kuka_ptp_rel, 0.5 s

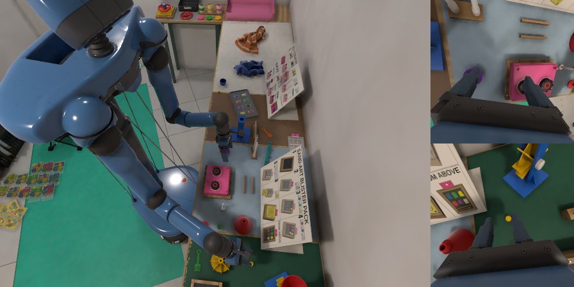R joints 22 15 90 18 -70 152, 639 -360 92, 62 6 -78, 10 -100 0, 40. L joints -13 -3 123 8 -105 -163, 437 110 106, 21 -20 -96, 0 -98 20, 94. Torso joints 694. Base. Camera 571 -525 1191, -17 52 -84, 96 26 -3

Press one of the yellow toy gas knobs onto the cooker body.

R: PTP_REL {A1 -0.61, A2 2.77, A3 -9.44, A4 -1.14, A5 8.48, A6 2.91}
L: PTP_REL {A1 -0.06, A2 0.00, A3 0.01, A4 -0.03, A5 0.00, A6 0.04}
